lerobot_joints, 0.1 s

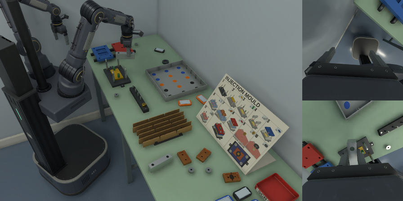R joints -8 23 -10 97 -19 61 62, 464 -254 179, 0 0 -100, -81 -59 0, 26. L joints 11 4 10 124 -26 54 14, 331 259 160, 0 0 -100, 0 -100 0, 110. Torso joints 503. Base. Camera -581 -1229 1058, 59 45 -67, 60 -80 0
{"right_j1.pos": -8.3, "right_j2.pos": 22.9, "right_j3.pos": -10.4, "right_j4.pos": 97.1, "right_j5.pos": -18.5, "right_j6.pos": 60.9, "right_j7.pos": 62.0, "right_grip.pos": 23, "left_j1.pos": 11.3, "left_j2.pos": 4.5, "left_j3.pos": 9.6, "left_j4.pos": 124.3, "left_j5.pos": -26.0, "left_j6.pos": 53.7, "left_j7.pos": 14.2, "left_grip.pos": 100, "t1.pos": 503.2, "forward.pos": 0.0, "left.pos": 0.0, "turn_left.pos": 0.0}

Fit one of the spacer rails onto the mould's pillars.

{"right_j1.pos": -6.2, "right_j2.pos": 15.7, "right_j3.pos": -8.5, "right_j4.pos": 106.2, "right_j5.pos": -20.6, "right_j6.pos": 59.1, "right_j7.pos": 48.0, "right_grip.pos": 0, "left_j1.pos": 11.3, "left_j2.pos": 4.5, "left_j3.pos": 9.6, "left_j4.pos": 124.3, "left_j5.pos": -26.1, "left_j6.pos": 53.6, "left_j7.pos": 14.3, "left_grip.pos": 100, "t1.pos": 503.3, "forward.pos": 0.0, "left.pos": 0.1, "turn_left.pos": 0.0}
